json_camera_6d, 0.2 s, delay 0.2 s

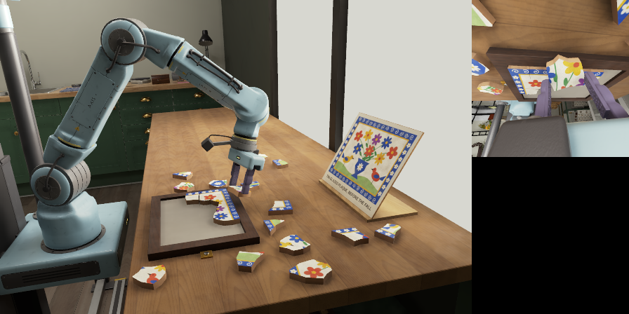R -3 64 884, -22 96 16, 51 25 -82, 48. Base. Camera 397, -5 -95 -30
{"arm": {"position": [-0.003, 0.064, 0.884], "rotation": [0.834, 0.098, 0.543, 0.507, 0.253, -0.824], "gripper": 0.048}, "base": [0.000, 0.000, 0.000]}

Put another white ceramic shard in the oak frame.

{"arm": {"position": [-0.065, 0.079, 0.858], "rotation": [0.424, -0.258, 0.868, 0.905, 0.085, -0.417], "gripper": 0.039}, "base": [0.000, 0.000, 0.000]}
